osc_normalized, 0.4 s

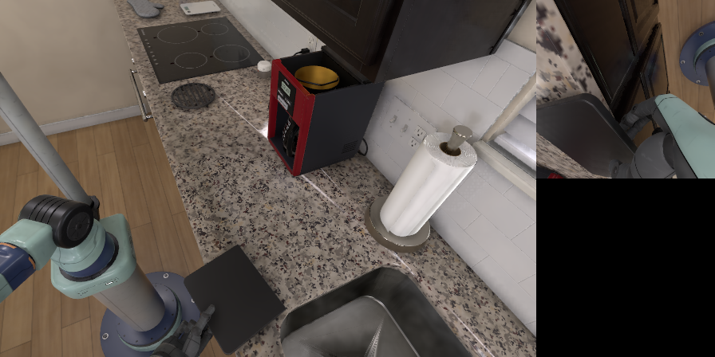R 375 280 7, -60 80 0, 0 0 -100, 33, tips 15 22 124, 24 71 126, 6 71 125, -10 40 66, -21 39 60. Camera 589 285 719, -57 31 -76, 43 90 5

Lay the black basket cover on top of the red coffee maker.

[0.000, 0.000, 0.000, 0.000, 0.000, 0.000, 0.51, 0.000, 0.034, -0.003, 0.000, -0.039, 0.000, 0.000, -0.032, 0.000, 0.000, 0.000, 0.000, 0.000, 0.000, 0.000]
